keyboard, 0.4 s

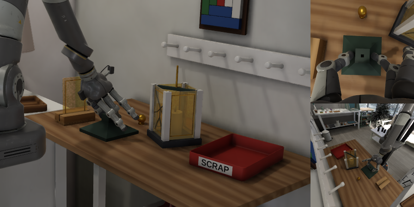R -145 498 1721, 35 87 34, 70 0 -71, 50, tips 0 -38 175, 30 116 164, 0 36 178, -30 116 164. Camera 561, 1 25 97, 100 -4 0

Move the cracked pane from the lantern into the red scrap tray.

> d1 r25 s1 q1 l1 thumb 0 0 1 index 0 3 -2 ring 0 4 -3
